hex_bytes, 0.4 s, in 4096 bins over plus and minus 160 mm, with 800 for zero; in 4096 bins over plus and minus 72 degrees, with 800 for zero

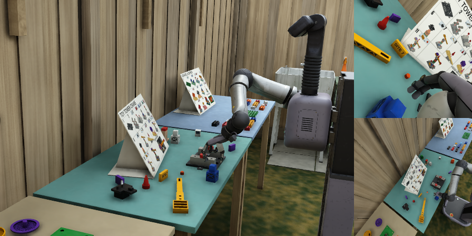R 166 563 1551, 0 100 0, -91 0 42, 45, tips 12 10 104, 20 68 105, 6 68 105, -8 34 55. Base. Camera 651, 1 25 97, 100 -4 0

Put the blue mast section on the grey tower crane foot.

7F88028978008008008338038437FB8017CD8008007CC801800800800800800800
